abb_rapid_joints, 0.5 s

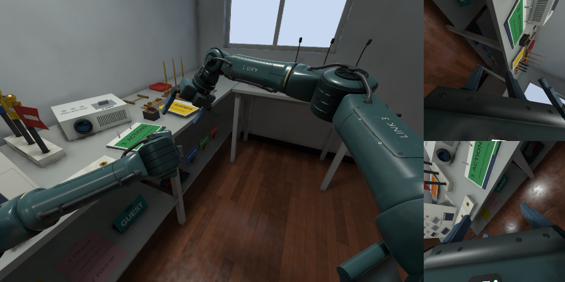R joints 103 32 -99 62 -60 64 25, 648 -143 174, 29 50 -81, 8 -86 -50, 110. L joints 73 8 -78 100 21 -89 -15, 543 -67 111, 81 -12 -58, 57 -7 82, 50. Torso joints 266. Base. Head -22 34. Camera 111 -34 433, 77 -31 -56, -38 -93 0
T_ROB_R: MoveAbsJ [103.0,32.0,-98.6,61.8,-60.4,63.5,25.3], vmax, fine, tool0;
T_ROB_R: g_MoveTo 110.0;
T_ROB_L: MoveAbsJ [72.8,7.9,-77.7,99.5,21.2,-88.7,-15.1], vmax, fine, tool0;
T_ROB_L: g_MoveTo 50.2;
Set_torso [265.9];
Set_base [0.0,0.0,0.0];
Set_head [-22.3,33.9];

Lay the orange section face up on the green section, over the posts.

T_ROB_R: MoveAbsJ [103.0,32.0,-98.6,61.7,-60.4,63.6,25.2], vmax, fine, tool0;
T_ROB_L: MoveAbsJ [72.8,7.8,-77.7,99.4,21.2,-88.6,-15.2], vmax, fine, tool0;
Set_base [-30.5,90.0,-7.6];
